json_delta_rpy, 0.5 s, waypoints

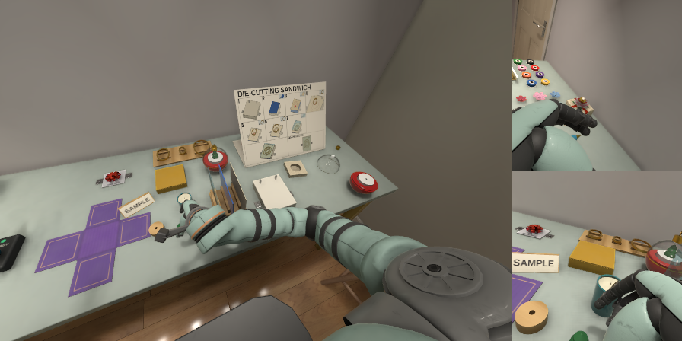R 434 40 60, 14 51 -85, 97 -25 0, 40, tips 13 4 104, 13 75 106, 5 37 62. L 374 288 452, 76 -47 -44, -43 -88 20, 81, tips 13 10 103, 18 -89 104, 3 -89 105. Base. Head -24 38. Camera 159 -34 527, 60 -33 -73, -41 -91 7

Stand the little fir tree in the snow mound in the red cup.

{"right": {"position": {"x": 2.9, "y": 4.7, "z": -28.1}, "rotation": {"roll": 0.3, "pitch": -0.2, "yaw": 0.0}, "grip": 0.35, "thumb": {"thumb_x": 0.0, "thumb_y": 8.9, "thumb_z": 0.0}, "index": {"index_x": 0.0, "index_y": -10.3, "index_z": 0.0}, "middle": {"middle_x": 0.0, "middle_y": 0.0, "middle_z": 0.1}}, "left": {"position": {"x": 0.2, "y": -0.1, "z": -0.1}, "rotation": {"roll": 0.1, "pitch": 0.0, "yaw": 0.0}}}
